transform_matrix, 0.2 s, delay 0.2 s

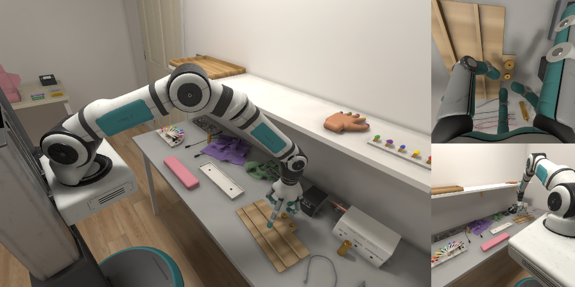R 597 -417 86, 8 -6 -99, 41 -91 9, 30, tips 0 -23 133, 113 -37 129, 13 19 133, -13 19 133, -112 -36 130. Base. Camera 17 -599 745, 58 59 -57, 73 -68 4
matrix: 0.908 0.412 0.080 0.597 0.417 -0.907 -0.063 -0.417 0.047 0.091 -0.995 0.086; gripper: 0.030; thumb: 0.000 -0.023 0.133; index: 0.113 -0.037 0.129; middle: 0.013 0.019 0.133; ring: -0.013 0.019 0.133; little: -0.112 -0.036 0.130
base: 0.000 0.000 0.000

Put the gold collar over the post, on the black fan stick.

matrix: 0.935 0.356 0.003 0.599 0.356 -0.935 -0.002 -0.468 0.002 0.003 -1.000 0.040; gripper: 0.029; index: 0.113 -0.036 0.129; middle: 0.014 0.019 0.133; little: -0.114 -0.037 0.128
